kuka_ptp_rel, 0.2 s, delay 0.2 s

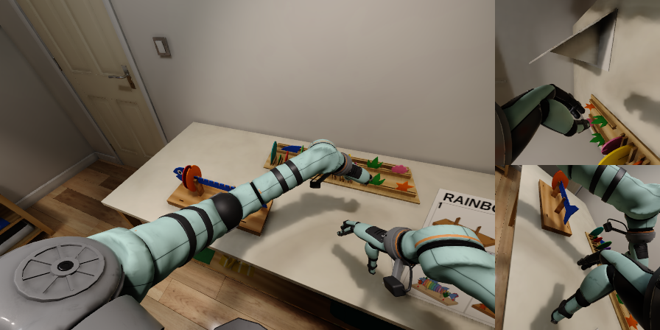R joints 54 49 -55 122 72 -77 50, 422 -61 912, 0 0 -100, 64 77 0, 81, tips 13 -11 103, 18 88 105, 3 89 106. L joints 57 12 -27 68 65 -60 -55, 651 -25 931, 68 -5 -73, 3 100 -4, 12, tips 13 -27 104, 18 -51 105, 4 -52 106. Torso joints 261. Base. Head 30 37. Camera 125 42 1394, 62 40 -67, 50 -87 -6

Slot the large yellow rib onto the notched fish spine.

R: PTP_REL {A1 -0.01, A2 0.05, A3 -0.02, A4 0.45, A5 -0.16, A6 -0.27, A7 0.45}
L: PTP_REL {A1 -0.27, A2 0.16, A3 -0.03, A4 0.80, A5 -0.20, A6 -0.28, A7 0.49}
SET_base({forward 43.7, left -21.2, turn_left 2.56})
